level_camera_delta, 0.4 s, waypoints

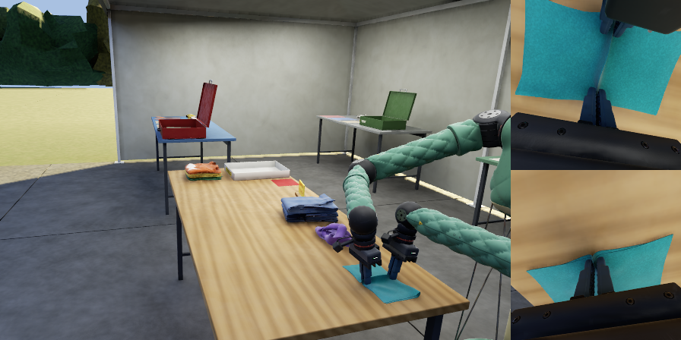R 370 628 1057, 16 99 5, -30 0 95, 6. L 464 628 1087, -17 98 -5, -30 0 95, 3. Base. Camera 644, 1 25 97, 100 -3 0

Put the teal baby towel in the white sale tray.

R499496501500500500499 L500494499500500500503 B500500500
